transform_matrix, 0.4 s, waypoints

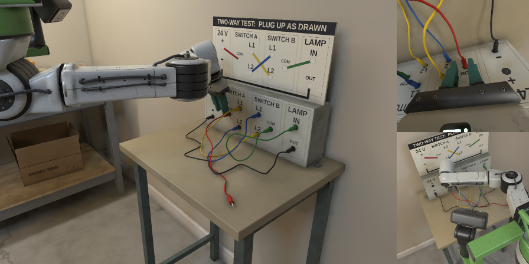R 1002 78 120, 35 -3 -94, 7 100 -1, 26. Base. Camera 249 -712 499, 58 71 -40, 77 -63 -2
matrix: -0.936 0.070 0.345 1.002 0.062 0.997 -0.033 0.078 -0.346 -0.010 -0.938 0.120; gripper: 0.026
base: 0.000 0.000 0.000

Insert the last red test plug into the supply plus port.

matrix: -0.853 0.420 0.309 0.940 0.393 0.907 -0.149 0.043 -0.343 -0.005 -0.939 0.154
